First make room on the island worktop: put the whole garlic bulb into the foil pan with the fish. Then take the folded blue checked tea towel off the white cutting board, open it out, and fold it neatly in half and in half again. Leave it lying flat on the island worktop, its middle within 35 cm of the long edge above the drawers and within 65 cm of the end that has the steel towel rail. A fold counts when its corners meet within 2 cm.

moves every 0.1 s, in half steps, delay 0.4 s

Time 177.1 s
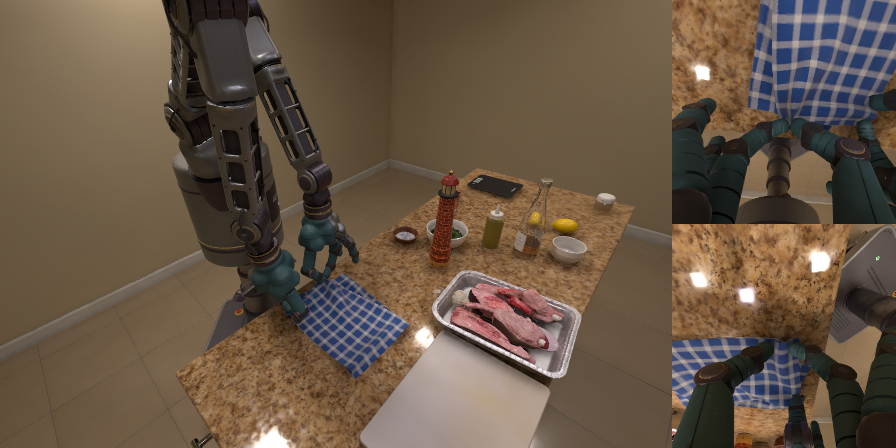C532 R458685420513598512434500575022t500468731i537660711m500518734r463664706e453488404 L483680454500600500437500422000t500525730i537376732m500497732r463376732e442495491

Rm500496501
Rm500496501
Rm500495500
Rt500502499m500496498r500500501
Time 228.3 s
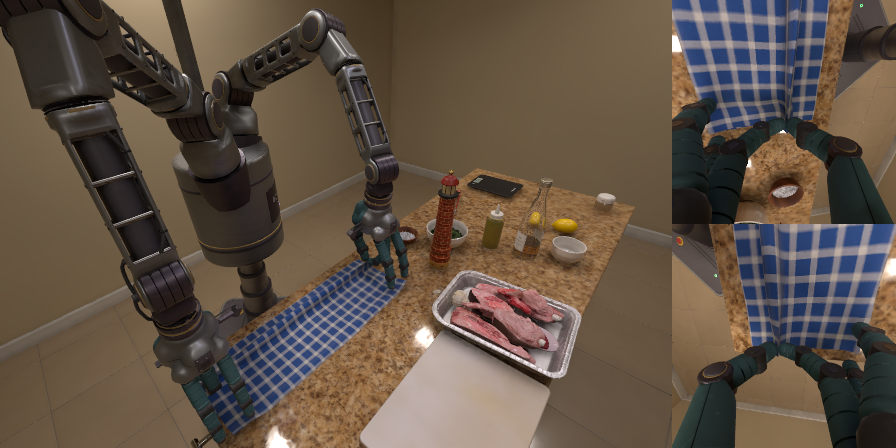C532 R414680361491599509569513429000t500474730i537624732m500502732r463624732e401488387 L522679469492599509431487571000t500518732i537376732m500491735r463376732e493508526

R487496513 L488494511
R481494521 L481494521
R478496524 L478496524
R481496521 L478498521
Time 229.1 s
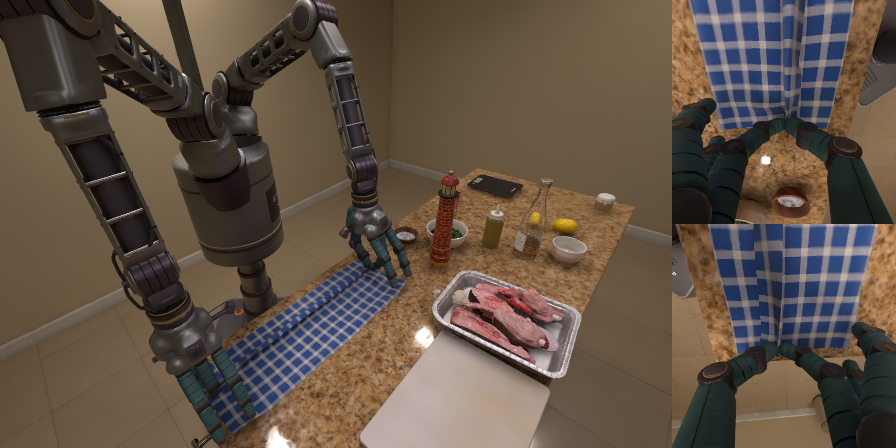C532 R414683361506600494569492428000t500474730i537624732m500502732r463624732e398487388 L522683469506600493430509571000t500518732i537376732m500491735r463376732e488500525

L497498503
hold
hold
R499500502502500501500 L503500497
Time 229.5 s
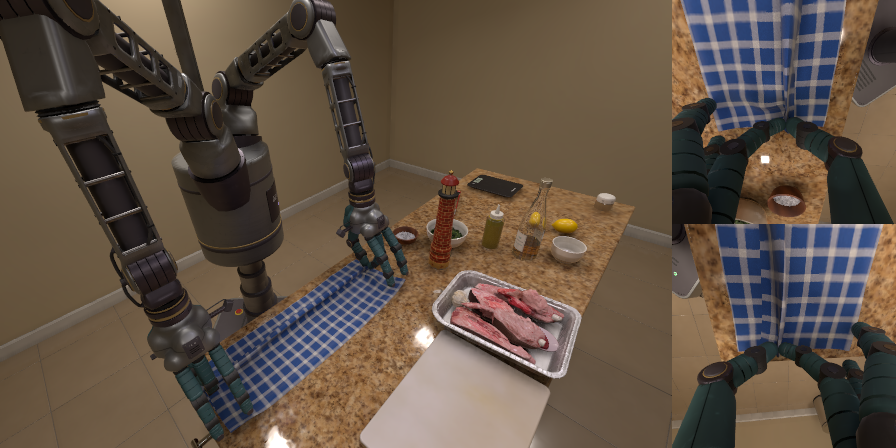C532 R413683363506600494569491428000t500474730i537624732m500502732r463624732e398487388 L521683470506600494430509571000t500518732i537376732m500491735r463376732e487499524

R502506501502500504500 L508504491
R503508500503500505500 L510508488502500501500
R506508499505500507500 L510510490503500505500
L504506495
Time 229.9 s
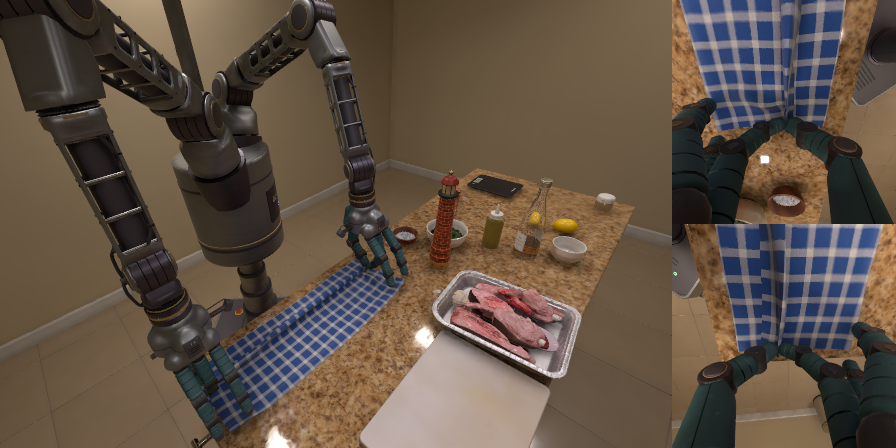C532 R413683363506600494569491428000t500474730i537624732m500502732r463624732e398487388 L521683470506600494430509571000t500518732i537376732m500491735r463376732e487499524

L502504501502500501500
hold
R499502502 L497504500
hold
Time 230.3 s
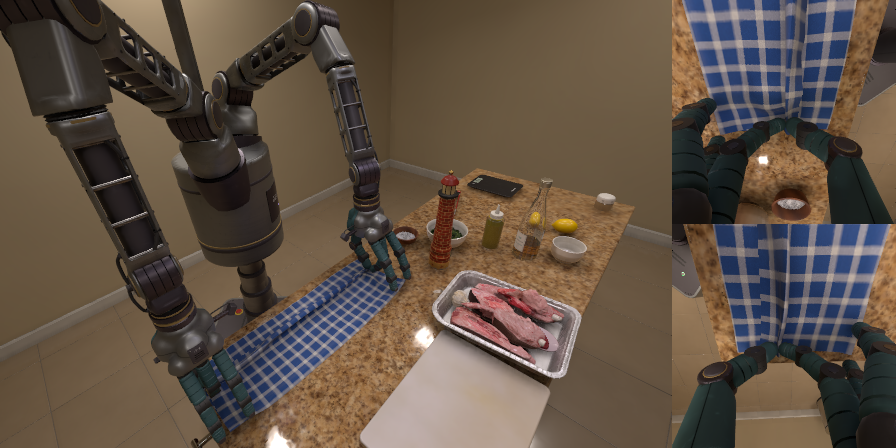C532 R413685362502600497569497428000t500474730i537624732m500502732r463624732e401489387 L523685467504600496430505571000t500518732i537376732m500491735r463376732e489503524

hold
hold
R496502505 L496504505
R495502506t500509497i500508496m500489493r500508496 L494504508t500490495i500492497m500517490r500493496
R492502509t500498500i500525486m500511500r500522488 L491504508t500509499i500475487m500491497r500478488
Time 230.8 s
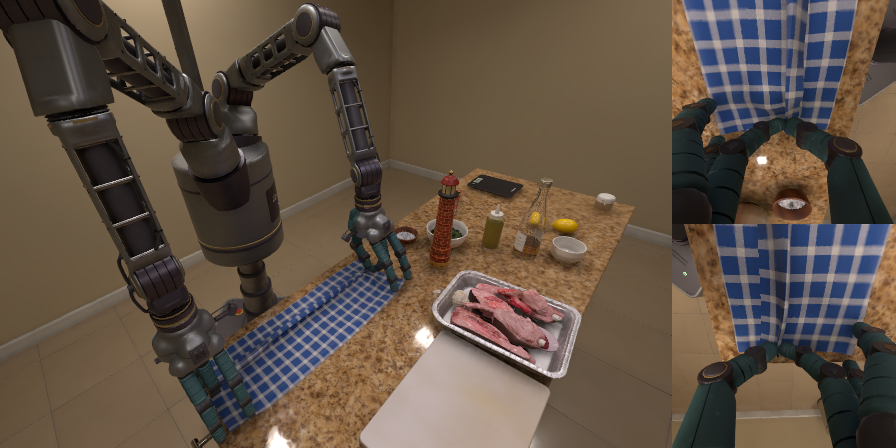C532 R413685363502600498569497428000t500474730i537624732m500502732r463624732e401489387 L523685467503600497430505572000t500518732i537376732m500491735r463376732e490504524

R491502511t500489501i500527484m500529502r500534479 L491504508500500500500t500524500i500470482m500471499r500471483
R491502511500498500500t500486502i500522486m500533503r500524485 L491502508t500527502i500475484m500466501r500473482
R491500511t500483504i500517487r500517488 L492500509t500530502i500481485m500472502r500480485
R491502511t500484503i500513490m500511501r500510492 L491502511t500525502m500488501r500488490
R490502510t500486503i500509492 L491502511502500501500t500521501m500497500
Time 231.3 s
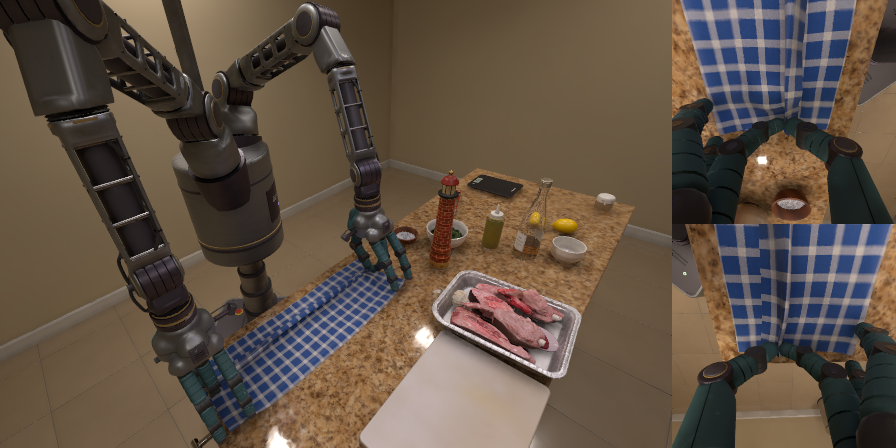C532 R413685363502600497569497428001t500475730i537633728m500504731r463632728e401489387 L523685468504600497430505572000t500517730i537366728m500489734r463368728e489504524

R488502511t500487503i500505496 L491502511t500516501
R490504512500500500500t500489503 L491504508t500510501
R491504511t500498501i500500501m500497499 L491502508m500503499
R491504511t500504500i500493506m500493498r500494505 L491502508t500491499i500506505m500514496r500506505
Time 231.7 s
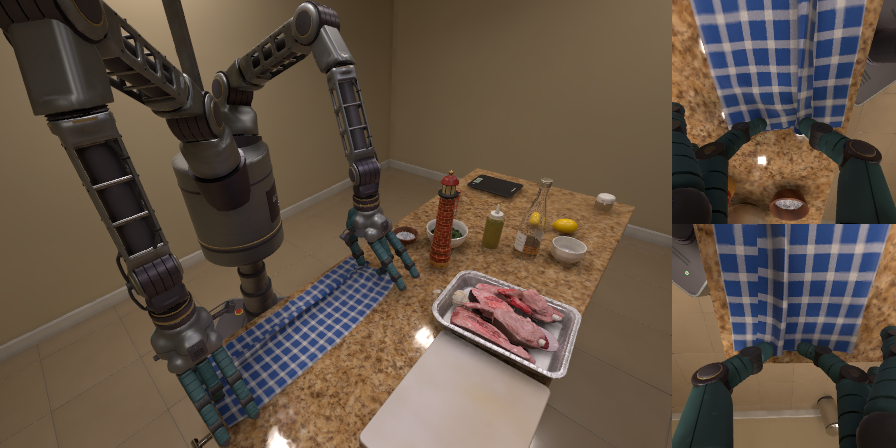C532 R411685365501600498570497428042t500466730i537660710m500536734r463660710e401488387 L522685469503600497430505572059t500544731i537338709m500456735r463338709e489503525

R490504510t500508499i500490508m500488497r500490508 L492502509t500482497i500510508m500525493r500510508
R490502510t500507499i500490508m500489497r500490508 L492502509t500478496i500510508m500528491r500510508
R492502509498500499500i500490508m500494499r500490508 L494500508498500499500t500482497i500510508m500519495r500510508
R494502508t500493502i500508493m500510503r500509493 L492498507500500500500t500505503i500491493m500478506r500491493
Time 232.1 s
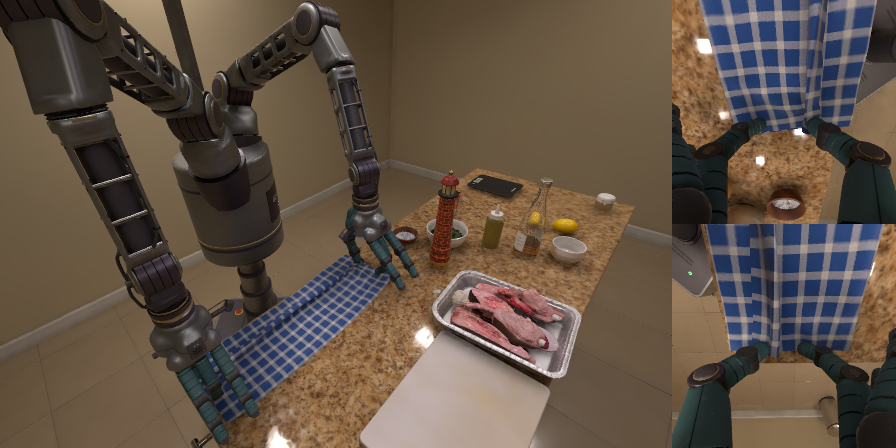C532 R410685366501600499570499428048t500460731i537665706m500536734r463663707e401488387 L520685470502600498430503572070t500555731i537336706m500457734r463336707e489503525

Rt500490503i500511491 L494498508t500512505
Rt500488504 L494498508t500515505
Rt500489504m500505501 L492500509t500513504i500497497m500491502
R496502505t500490504m500504501 L491502508500500500500t500511503
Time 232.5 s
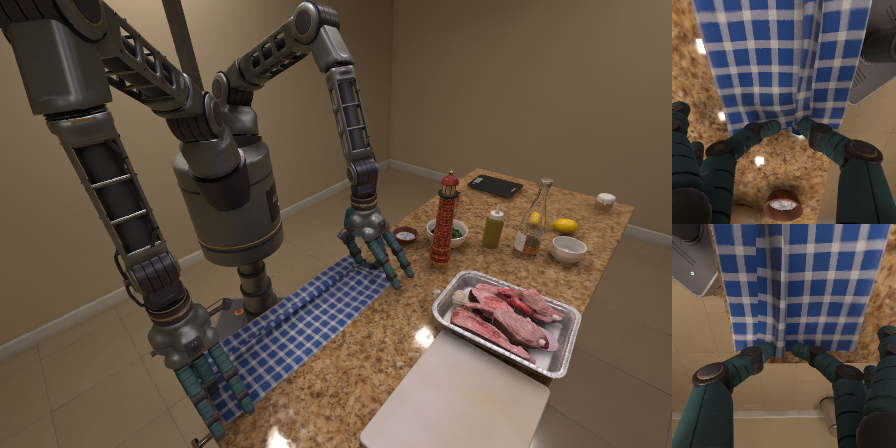C532 R408685368501600499570499428027t500469729i537653715m500524731r463653716e401488387 L519686471502600498430503572022t500536728i537347715m500485726r463347715e489503525

Rt500490503 L490504510
Rm500501500 L491504511500500500500
Rt500491502
hold
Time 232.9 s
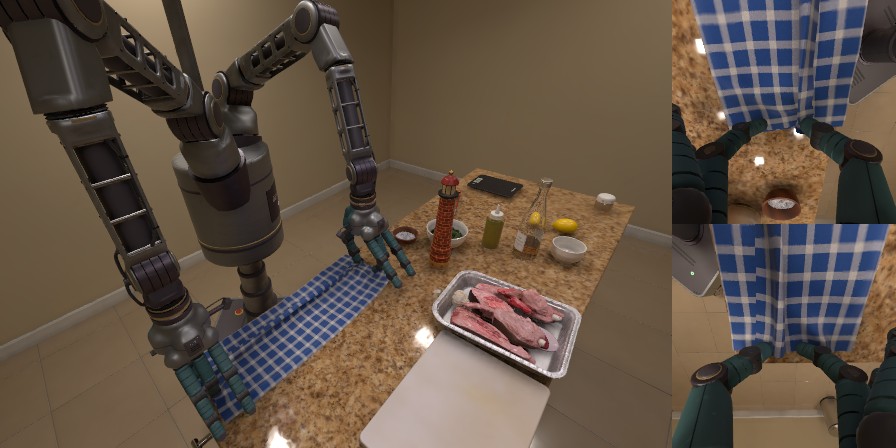C532 R408685368501600499570499428042t500465731i537664707m500534734r463664707e401488388 L518685472502600498430502572058t500545732i537336707m500458734r463336707e489502525

Lt500504501
Lt500503500
R497504503498500496500t500490502m500503500 Lt500506500m500497500
R499502502493500492500t500484501m500509500 L499502502495500496500t500512500m500491500
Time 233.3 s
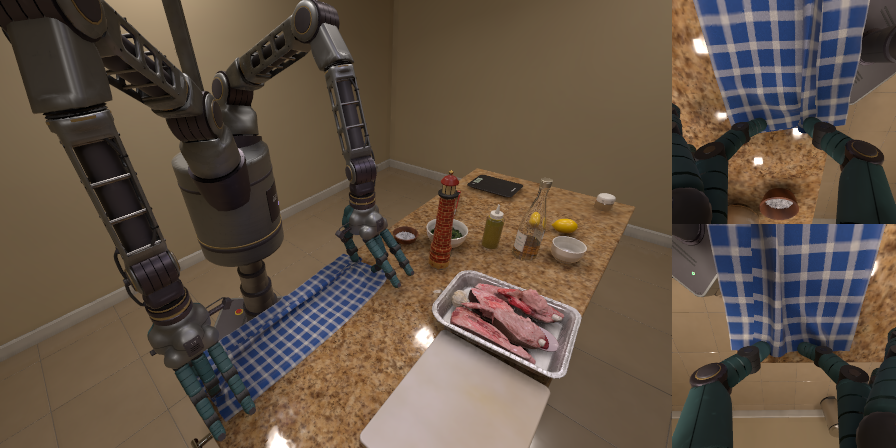C532 R408684368500600499570499428047t500461732i537664707m500536734r463664707e401488388 L517685473501600499430501572063t500549733i537336707m500457735r463336707e489502525

R500498500489500488500t500477500m500514500 L498498499492500494500t500519500m500486500
R499496502486500486500t500471499m500517500 L500496500492500491500t500525499m500483500
R497496503486500486500t500468498m500518500 L500494500493500492500t500524498m500487500
R499496502490500490500t500467497m500518500 L498496499495500493500t500519498
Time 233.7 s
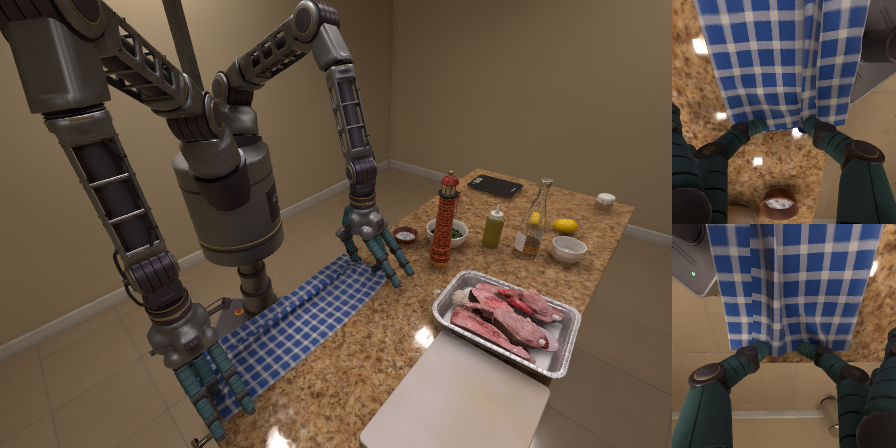C532 R408684368501600499570499428051t500458732i537664707m500537734r463664707e400488388 L518685473501600499430501572066t500550732i537336706m500456735r463336707e489502525

R500498500492500494500t500468497m500517500 L501496498494500495500t500511499
R504500498t500476498 L503496500t500504500
R503500500t500486499 L503498500t500499501
R504500498t500496501 L503498497t500496501
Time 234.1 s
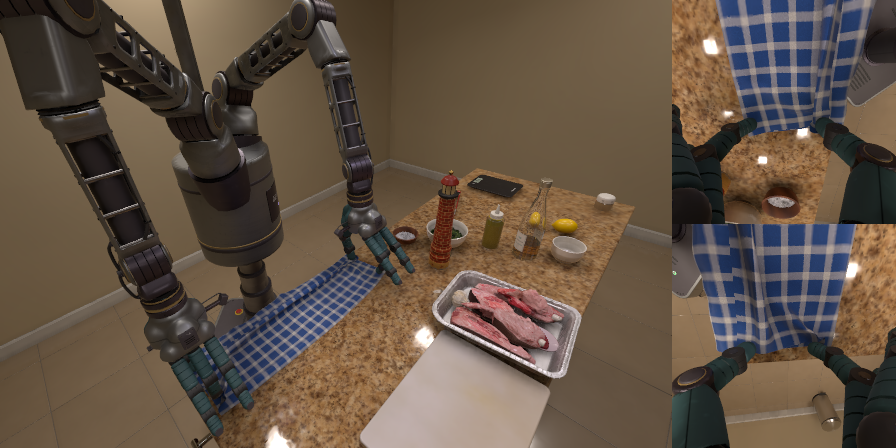C532 R409683367508599491569488429098t500431731i537664707m500557735r463664707e398486389 L518684472505600495430508571107t500573731i537336706m500438735r463336707e487499525

R503500497t500503502 L503498497t500493501
R503500497t500508502 L503498497t500491501
R504500495t500513502 L504496495t500491501
R507500495t500516502 Lt500491500
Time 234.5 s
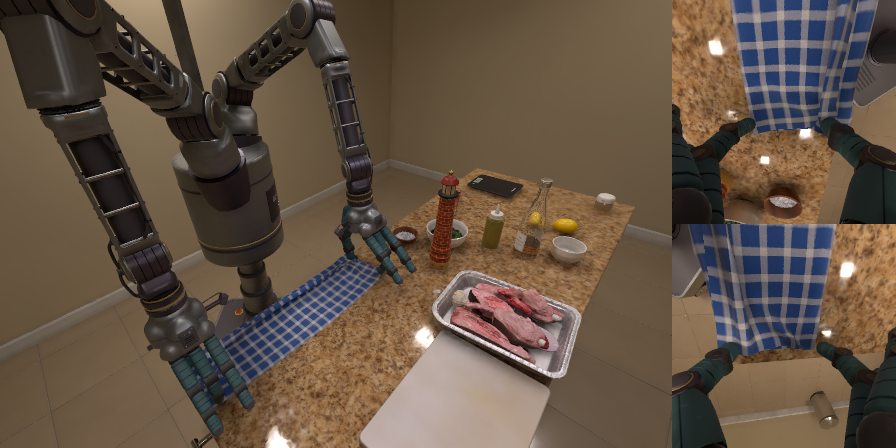C532 R410683366509599490569486429136t500406729i537664707m500571735r463664707e399486389 L519684471506600493430510571114t500579731i537336706m500437735r463336707e486498524

R507500495t500517502 L503498497t500492500
R505500494t500515502 Lt500494500
R505500494t500513501 L500498500500500500500t500495500
R505500494t500511501
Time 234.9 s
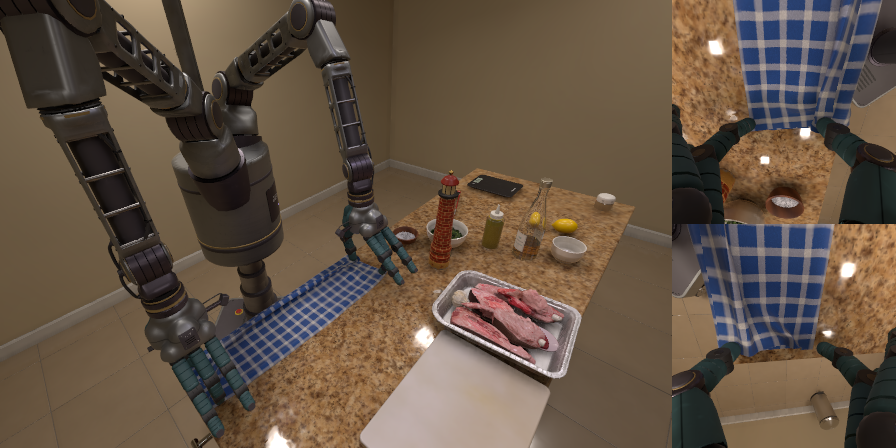C532 R410682366509599491569487429132t500411730i537664707m500571735r463664707e399486389 L520684470506600493430510571106t500571732i537336706m500437735r463336707e486499524

R504500495498500496500 L499500502502500501500
R504500495 L499500502t500499500
R504500495498500499500t500503500 L499500502502500501500
R505500497t500502500 L499500502503500503500t500501500
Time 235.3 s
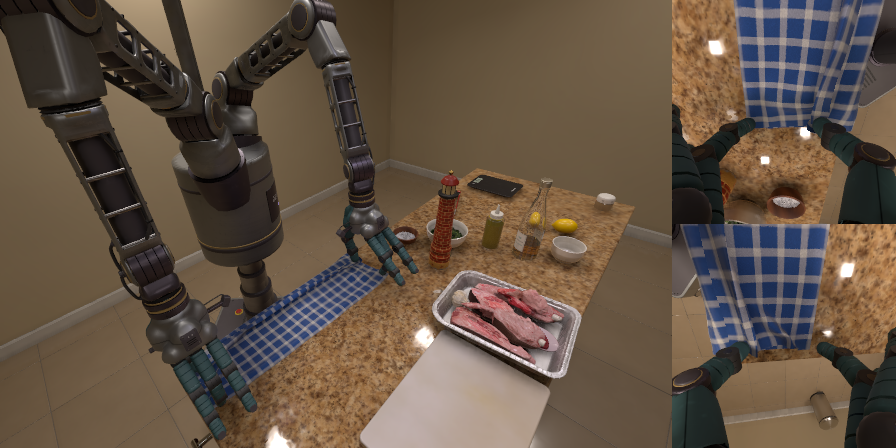C532 R412682365509599490569487429117t500426732i537664707m500571735r463664707e399486389 L520684470506600493430509571100t500565732i537336706m500437735r463336707e487500524

R507500495500500500500t500501500 L500502500503500503500
R505502494503500503500t500499500 L500500500503500503500
R504504495505500504500t500498500 L499500502503500503500t500502500
R504504498505500504500t500498500 L499502502503500503500
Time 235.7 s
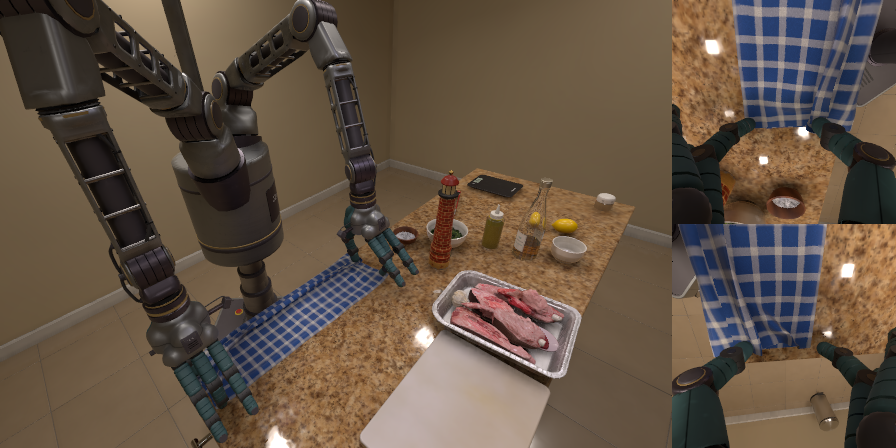C532 R413682363508599491569488429112t500431732i537664707m500571735r463664707e398486389 L520684470505600495430507571099t500564732i537336706m500437735r463336707e488501525

R501506498505500507500t500497500 L499502502503500503500t500502500
R500506500507500508500 L499500502503500505500t500502500
R502506501507500508500t500497500 L499502502503500505500t500502500
R502504501506500505500t500497500 L500502500503500503500
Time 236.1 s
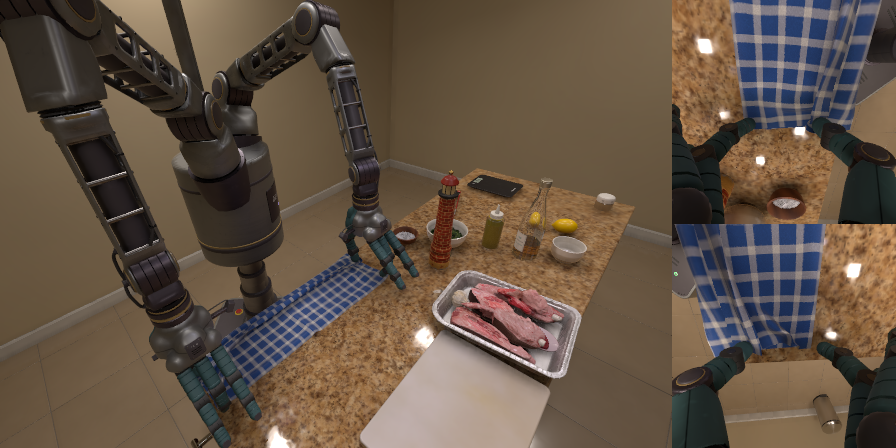C532 R414683362505600495569493428113t500430732i537664707m500571735r463664707e399487388 L521685470502600498430503572100t500565732i537336706m500437735r463336707e489503525

R500502500505500504500 L499502502503500503500
hold
L497504503m500498500
Rm500502501 Lm500498501
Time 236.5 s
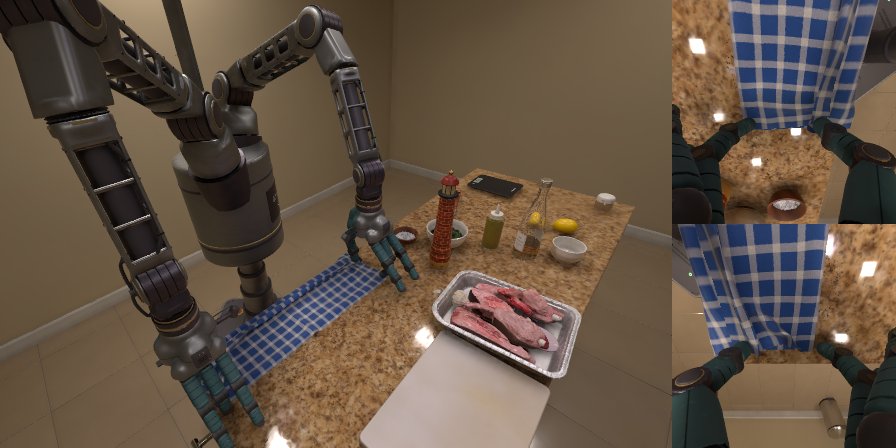C532 R414685362499600501569501428115t500427732i537664707m500571734r463664707e401490386 L521685469499600501430498572101t500566732i537336706m500437734r463336707e491506525

hold
hold
R492498507497500497500t500505500m500494501 Lm500497501
R488494511489500491500t500511500m500488501
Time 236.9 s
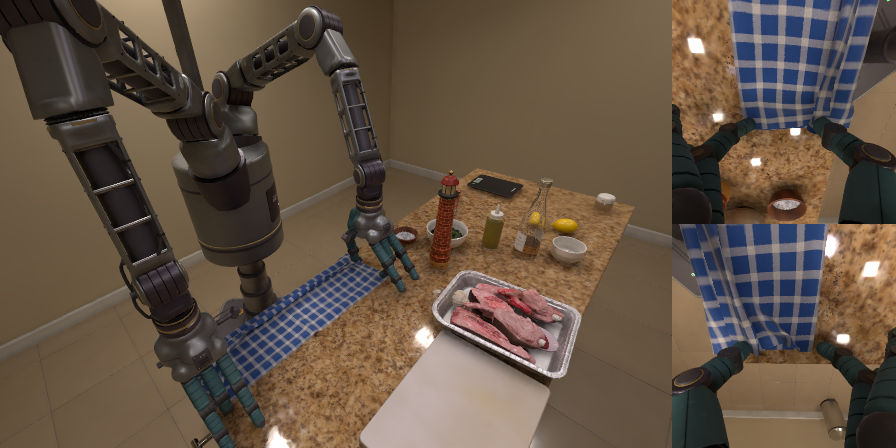C532 R414685362499600502570502428116t500426732i537664707m500570734r463664707e401490386 L521685469499600501430498572101t500567732i537336706m500437734r463336707e491506525

R487488513487500487500t500512500m500488500
R488490511487500487500t500512500m500489500
R491494508492500491500t500511500m500495500 Lm500496501
R495496506494500495500t500505500m500496500
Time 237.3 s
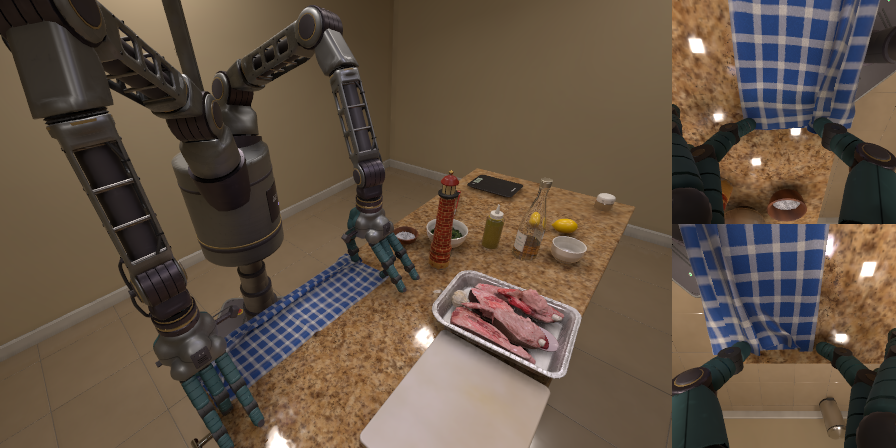C532 R413685362501600499569499428112t500428732i537664707m500568735r463664707e401490386 L521685469499600501430498571101t500567732i537336706m500438734r463336707e491506525

R495498506t500505500
R495500506i500498502m500494499r500499500 Lm500496502
R495502506500500500500t500502500i500500499m500499500r500500499
R496502505503500503500t500501500i500500499r500501499
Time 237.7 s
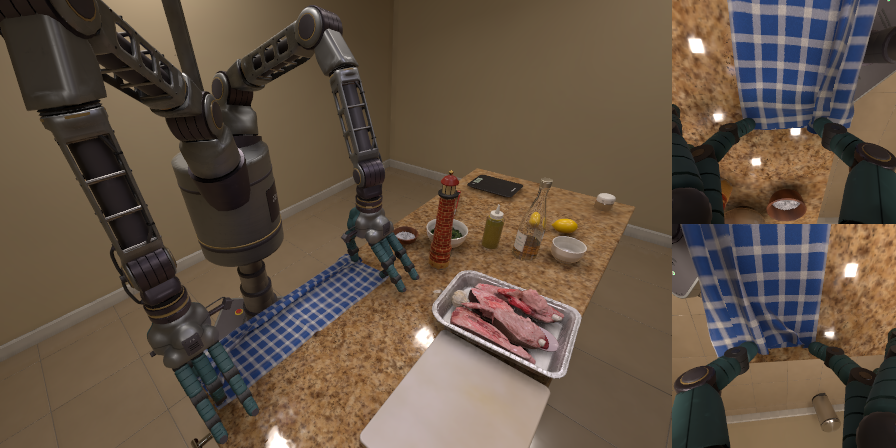C532 R412683364507599492569489429087t500440732i537664707m500556735r463664707e399487388 L521685469499600501430498571102t500567732i537336706m500437734r463336707e491506525

R497506503508500506500i500501499 Lm500495501
R497508503511500509500m500501500
R499506502510500510500
R500506500508500509500 Lm500494501
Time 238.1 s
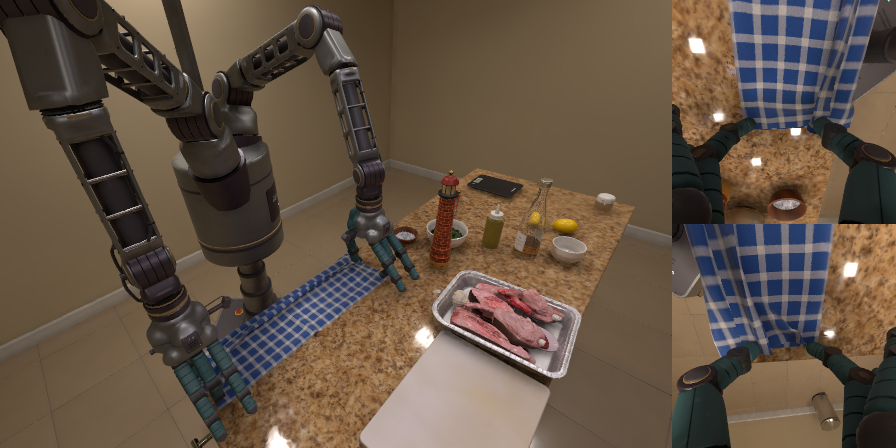C532 R411683365507599492569490429080t500444732i537663708m500552735r463663707e400486388 L521685469499600501430498571101t500567732i537336706m500437735r463336707e491506525

R500504500505500507500
R499504502505500504500t500499501
hold
hold
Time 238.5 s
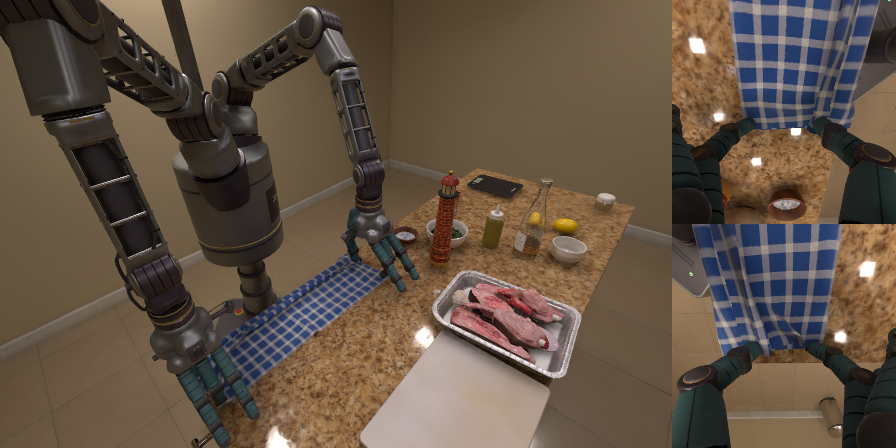C532 R411685365500600500570500428081t500444731i537664706m500554735r463664707e400488387 L521685469499600501430499571101t500567732i537336706m500437735r463336707e491506525

hold
Rm500502502
hold
R499504502t500494500m500509502 L500504503t500503500m500491500
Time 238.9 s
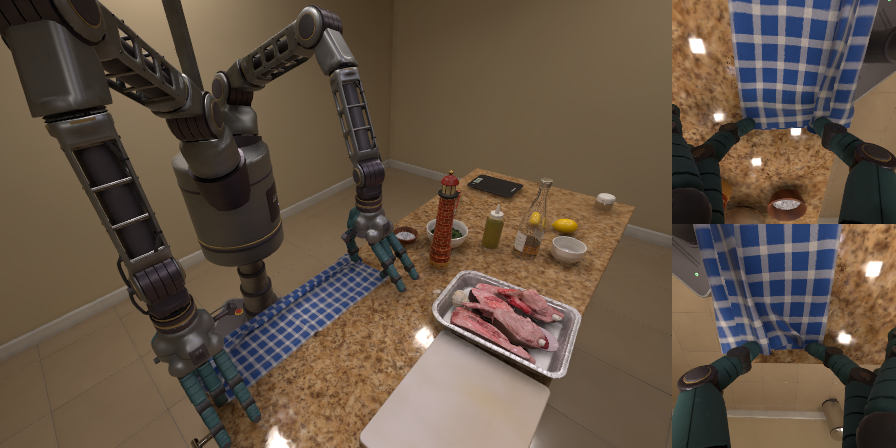C532 R411685365498600502570503428081t500443732i537664707m500553734r463664707e400489387 L521685469499600501430499572102t500567732i537336706m500436735r463336707e491506525

R501504498t500489499m500517501 L504504498
R507506495t500484500m500525501 L507504495m500491500
R510506490t500486499m500529500 L509504492
R513504487t500491500m500526500 L512504489
R514506486m500520500 L512502489
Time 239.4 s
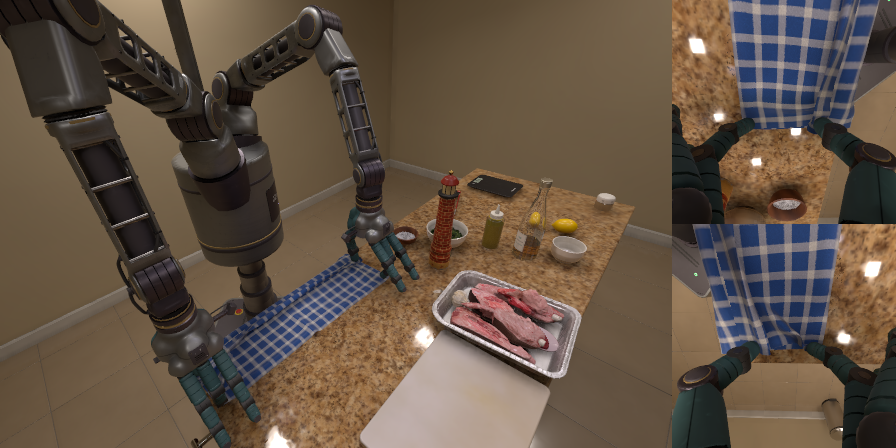C532 R411685365499600502570502428084t500441732i537664707m500553734r463664707e400489387 L521685469499600501430498572105t500568732i537336706m500434735r463336707e491506525

R514506486m500511500 L514502488m500496501
R515504484m500505501 L517504485m500497501
R515504481m500501501 L518504484t500497500i500501501m500502500r500501501
R517504483m500498501e504522488 L515504484t500494500i500509507m500508500r500505505
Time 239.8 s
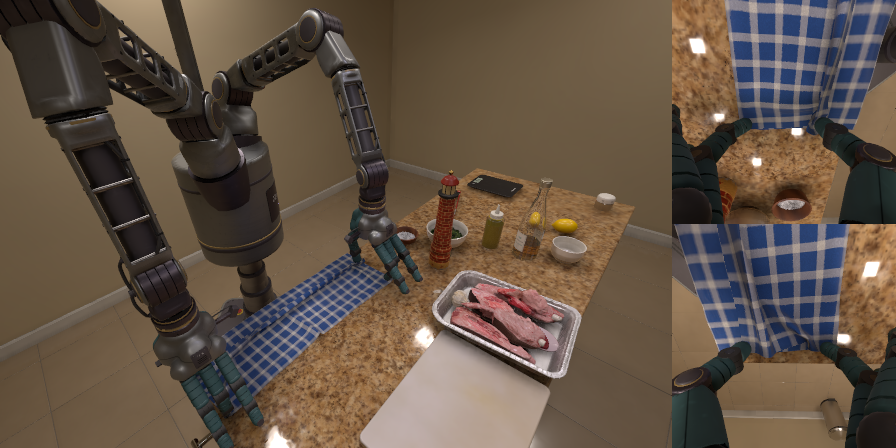C532 R414685362499600502570502428125t500426732i537664707m500579734r463664707e401490386 L523685467499600501430498572110t500569732i537336706m500431734r463336707e492508525

R515504484m500496501e504522488 L517504485i500510508r500510508
R514504483m500495501e510522488 L516502487t500495500i500510508m500504501r500511509
R511504486m500495501e510522488 L513502487t500495500i500509507m500502501
R510506490m500497501e509520489 L512502489t500495500i500508506r500497498
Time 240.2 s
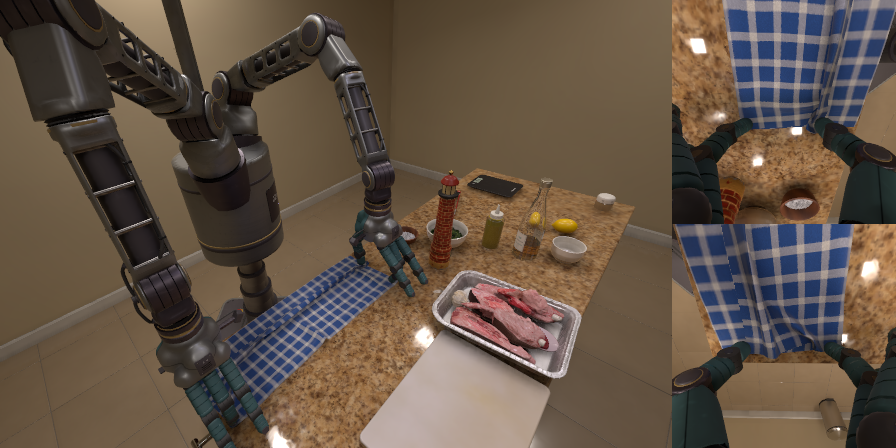C532 R417685358499600501570502428129t500426732i537664707m500583734r463664707e401491385 L527685463498600501430498572107t500568732i537336707m500433734r463336707e493511524

R506506492m500499502e509520489 L508502493i500504503m500499501r500493494
R504506495e509518489 L505502497t500496500i500498499m500498501r500491493
Re509518489 L501502498i500495496m500498501r500492493
R499506502m500505501 L500502500t500497500i500494495m500498501r500491493
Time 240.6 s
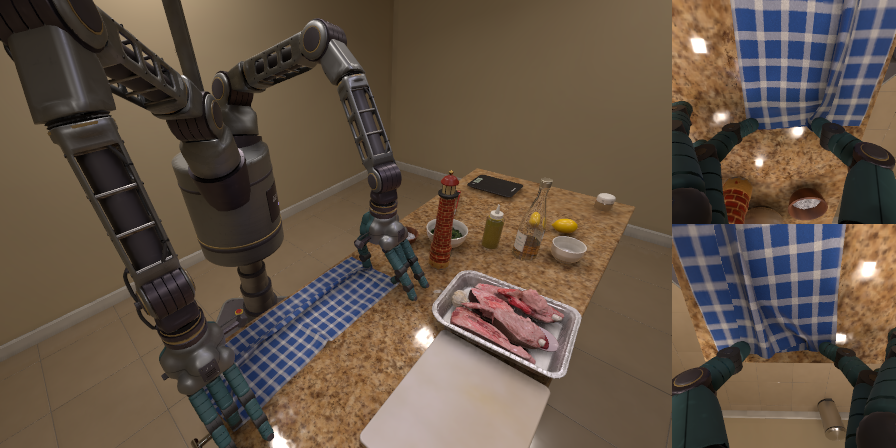C532 R420685355499600501570502428120t500425732i537664707m500573734r463664707e401492385 L531686460498600502430497572090t500562732i537349717m500444733r463352720e494515523

Rm500507501 Li500494495m500498501r500493494
Lt500498500i500494496m500498501r500493494
Rm500508501 Lt500498500i500495497m500498501
R496506505t500496500m500513501 L496502505t500500501m500496501r500494495
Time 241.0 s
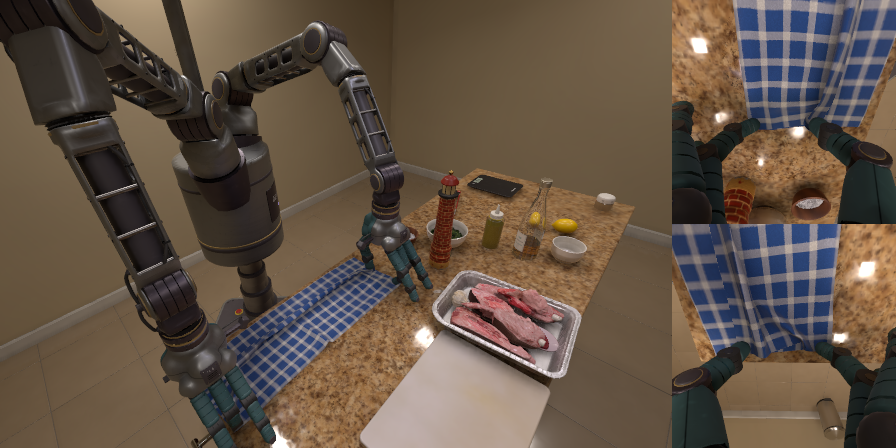C532 R422685353499600501570501428115t500425732i537664707m500568735r463664707e401493385 L532686459498600502430497572085t500559732i537348717m500445733r463346716e494516523

R494506508t500490500m500520500 L494502508t500508500i500498498m500489501r500494494
R490506510t500487500m500526499 L490502510t500517500i500496496m500482501r500494494
R490506510m500523499 L490502510t500519500i500495496m500481501r500494494
R492504507m500516499 L494502508t500516500m500482501r500496496
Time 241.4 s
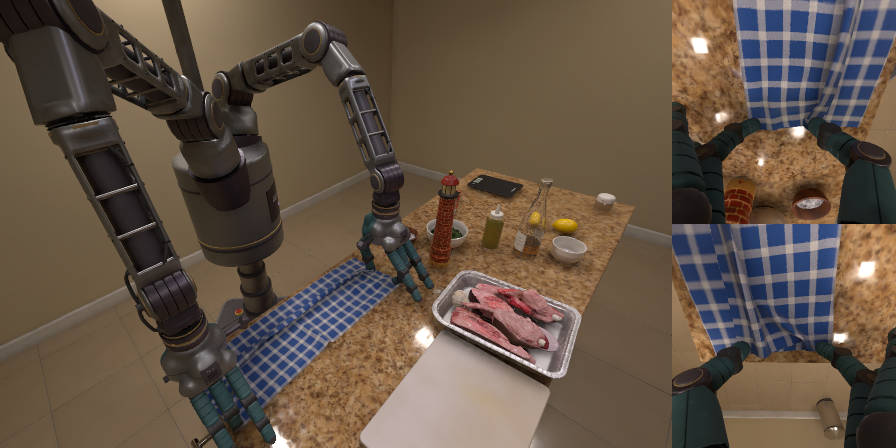C532 R422685353499600501570501428116t500425732i537664707m500570735r463664707e401493385 L532686459498600502430498572083t500557732i537340711m500446734r463343713e494516523

R495504506m500507499 L495502506t500508500m500485501r500496496
R495502506m500501500 L494502508m500488500
R494502508m500496501 L494502508m500491500r500496497
Rm500492501 L494502508r500496497
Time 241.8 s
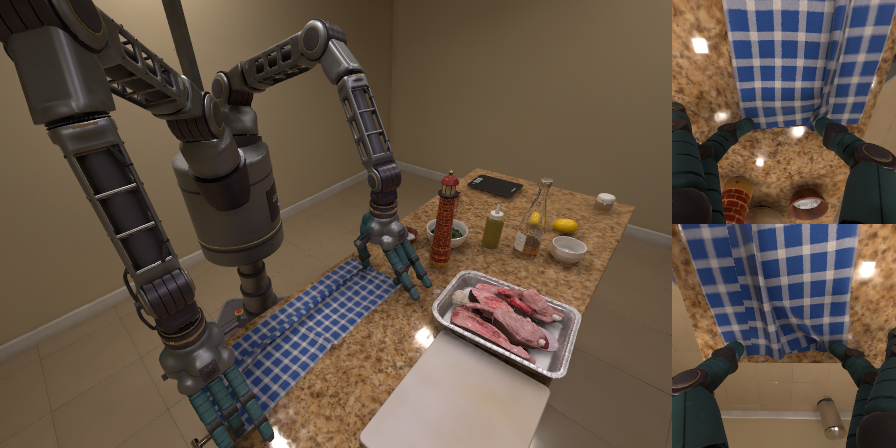C532 R420685355499600501570501428153t500413732i537664707m500595734r463664707e401492385 L531685460499600501430498572112t500573732i537339709m500432734r463342712e494514523

R494500508m500489502 L494502508r500495496
Rm500487502 L494502508m500498501r500494494
Rm500486502 L494502508m500500501r500495495
Rm500486502 L494502508m500502501r500495495e507516501
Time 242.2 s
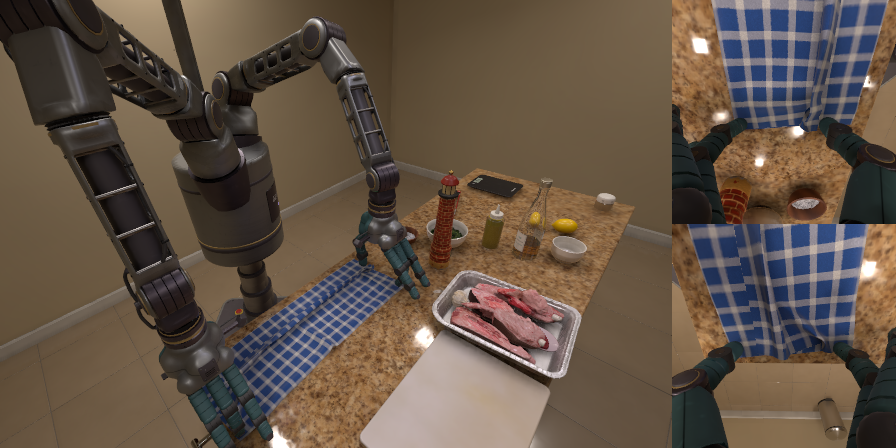C532 R419685355499600501570502428159t500413732i537664707m500600733r463664707e401492385 L530685461499600501430498572128t500577732i537336706m500421734r463344714e493513524

Rm500487502 Lm500504501
Rm500488502 L495502506m500506501
Rm500489501 Lm500507501
Lm500508501r500494494
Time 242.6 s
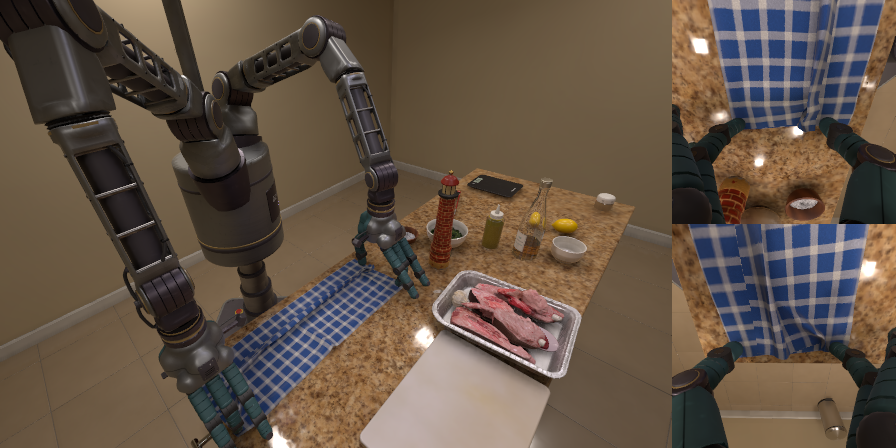C532 R419685356499600501570501428152t500412732i537664707m500592734r463664707e401492385 L529685462499600501430499572131t500577732i537336706m500418734r463342712e493513524

Lm500508501
Lm500508501
Lm500508500
hold
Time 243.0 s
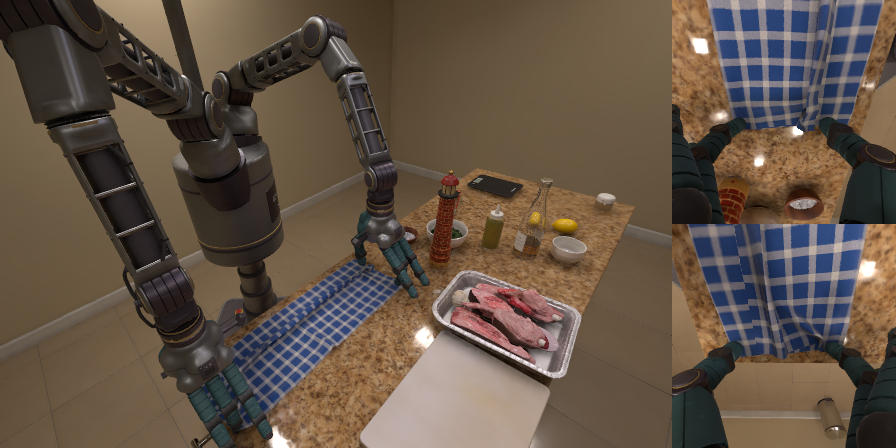C532 R419685356499600501570501428145t500412732i537664707m500585734r463664707e401492385 L529685462499600501430499572129t500577732i537336706m500420735r463341711e494512525

Rm500495502 Lm500506500
hold
R495500506t500502500m500492501 L496500505t500498499m500506500r500495495
R495492506t500508500m500489500 L496494505t500492499m500510500
R496482505t500512500m500489500 L497486503t500489500m500513500
